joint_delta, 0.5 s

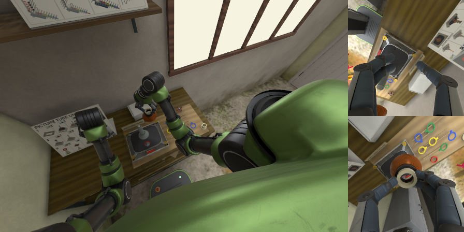R joints -15 20 122 28 -109 152, 510 -58 1162, 0 -1 -100, -50 -87 1, 34, tips 0 -25 144, 12 27 146, -12 25 146. L joints -10 10 128 -22 -103 -157, 500 191 1123, 0 0 -100, 90 43 0, 46, tips 0 31 145, 12 -31 147, -12 -31 146. Torso joints 739. Base. Camera 96 -30 1730, 47 -23 -85, -43 -90 0

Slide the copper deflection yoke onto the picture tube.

R388481458484564487485t500524491i500478492m500480493 L500500500500500500501t500500500i500500500m500499500 B500500500
